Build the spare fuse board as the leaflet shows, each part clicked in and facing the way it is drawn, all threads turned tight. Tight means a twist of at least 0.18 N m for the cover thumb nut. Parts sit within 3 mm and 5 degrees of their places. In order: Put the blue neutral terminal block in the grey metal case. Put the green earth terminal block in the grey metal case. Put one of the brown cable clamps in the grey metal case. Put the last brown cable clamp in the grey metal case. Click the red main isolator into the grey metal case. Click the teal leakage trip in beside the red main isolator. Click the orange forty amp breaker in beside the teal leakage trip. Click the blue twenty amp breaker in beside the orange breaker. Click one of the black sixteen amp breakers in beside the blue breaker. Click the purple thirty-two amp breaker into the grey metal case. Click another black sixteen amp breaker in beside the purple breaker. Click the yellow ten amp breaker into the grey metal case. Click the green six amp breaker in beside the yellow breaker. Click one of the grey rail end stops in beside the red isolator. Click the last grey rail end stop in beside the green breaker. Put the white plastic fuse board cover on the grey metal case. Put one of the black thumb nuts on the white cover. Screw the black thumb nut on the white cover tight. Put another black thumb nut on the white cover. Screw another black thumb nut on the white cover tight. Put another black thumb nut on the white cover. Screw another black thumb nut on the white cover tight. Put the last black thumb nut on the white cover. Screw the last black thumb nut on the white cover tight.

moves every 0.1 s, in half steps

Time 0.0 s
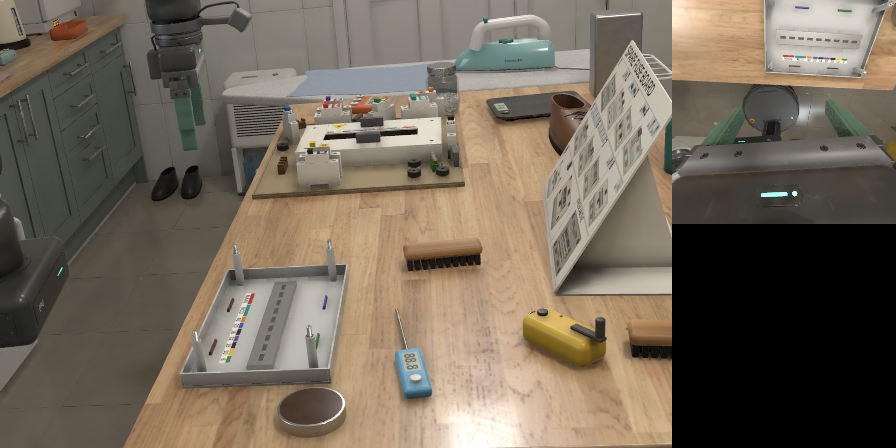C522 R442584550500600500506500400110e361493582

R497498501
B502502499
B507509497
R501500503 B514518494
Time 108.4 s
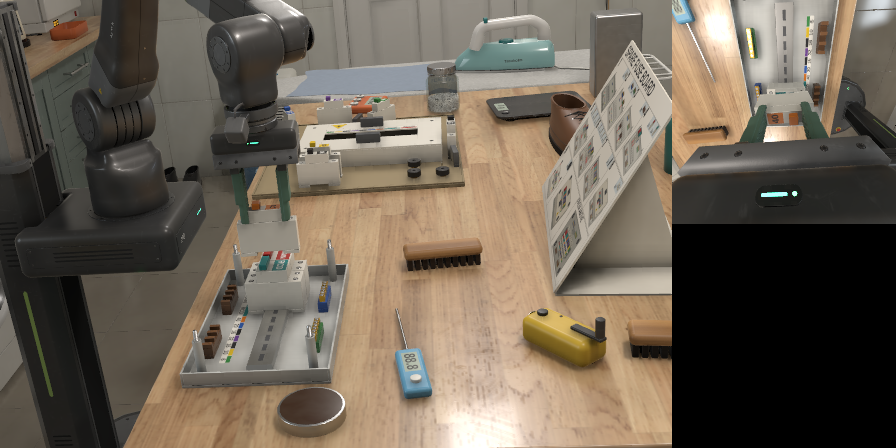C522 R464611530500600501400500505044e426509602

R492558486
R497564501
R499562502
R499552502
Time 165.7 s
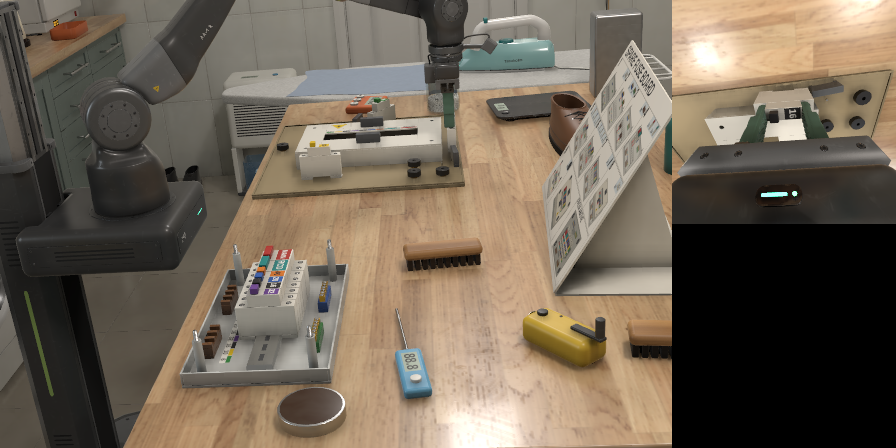C522 R545629693500600500489500401044e464528679

R496414495
R490412482501496498500
R482426465500490500500
R471444437500484500500
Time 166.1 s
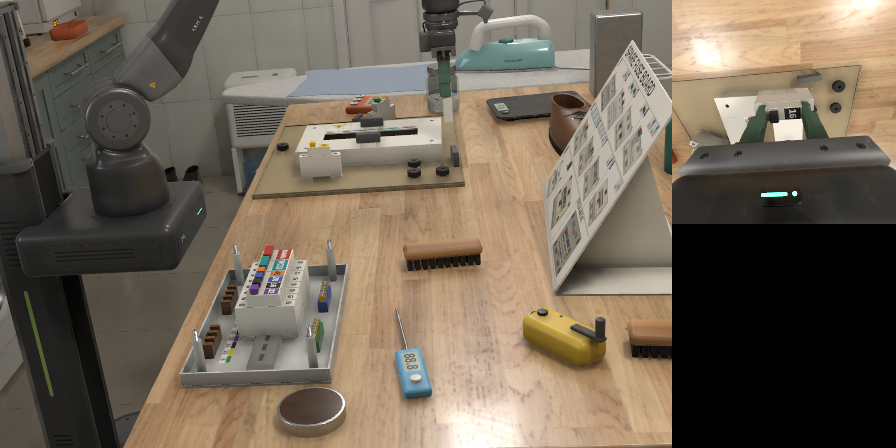C522 R543612688500600500494500400044e458520675

R461458416500480500500
R453472402500478500500
R451480401500476500500
R453486402500474500500
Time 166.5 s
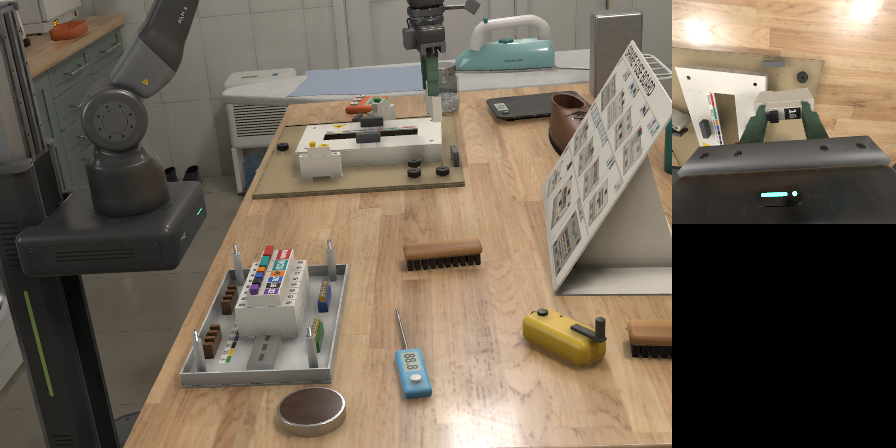C522 R533607667501600501511501401044e449511665

R453490402499474502500
R452494399497476501500
R452496399498476499500
R451496401500476500500
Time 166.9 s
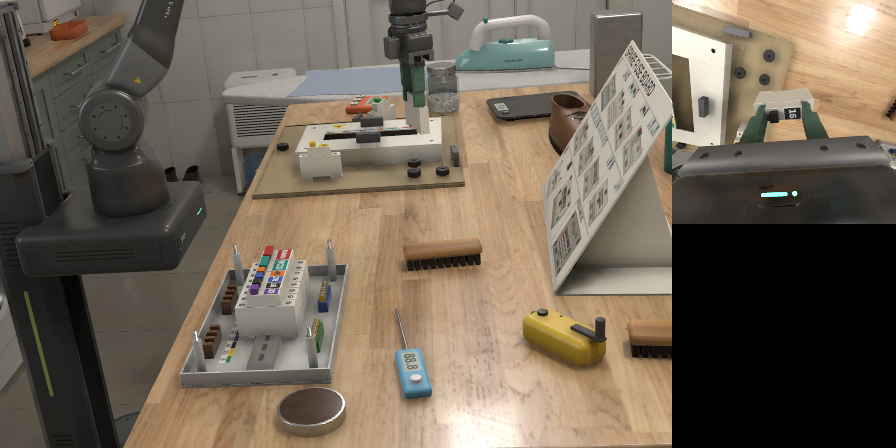C522 R524606645501600500530500404044e442505655

R453496402500476500500
R453498402499476502500
R451498401499476502500
R451498401498474499500
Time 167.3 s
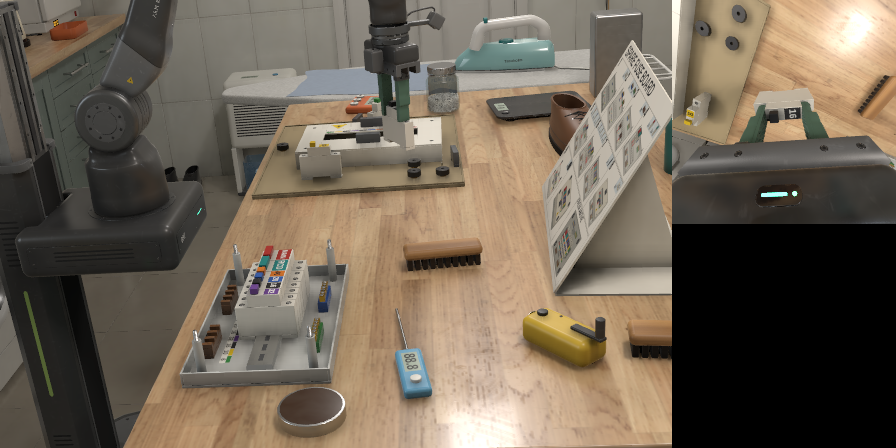C522 R514606624500600501547501411044e437502647

R453498402498474499500
R452498404500476500500
R453498402500476500500
R453498402497476501500
